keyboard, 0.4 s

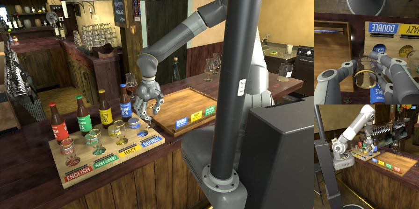R -61 506 892, -5 100 8, -83 0 -56, 50, tips 0 -38 176, 30 16 178, 0 35 178, -30 17 178. Base. Camera 622, -2 46 89, 100 4 0

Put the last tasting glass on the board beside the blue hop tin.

> a33 f9 s39 q3 x15
